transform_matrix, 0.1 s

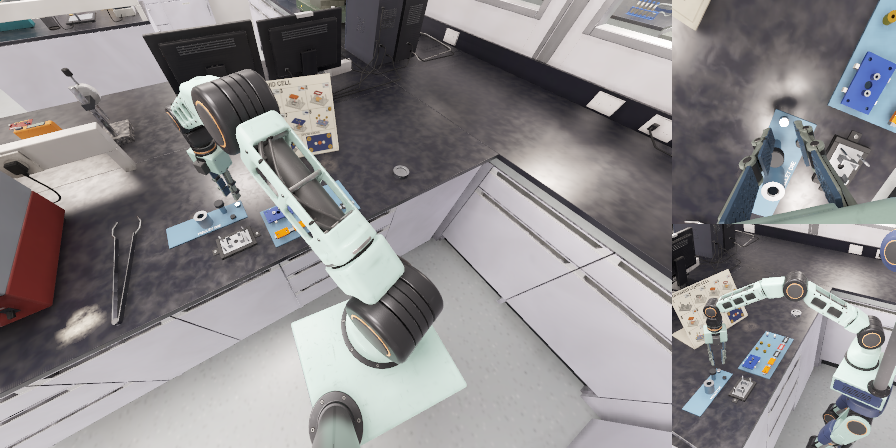R 617 260 934, -1 0 -100, -71 -71 0, 34. Base. Camera -14 109 1529, 52 -20 -83, -37 -93 0
matrix: 0.706 -0.708 -0.007 0.617 -0.708 -0.706 0.003 0.260 -0.007 0.003 -1.000 0.934; gripper: 0.034
base: 0.000 0.000 0.000

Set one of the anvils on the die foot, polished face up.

matrix: 0.706 -0.708 -0.006 0.617 -0.708 -0.706 0.003 0.260 -0.006 0.002 -1.000 0.908
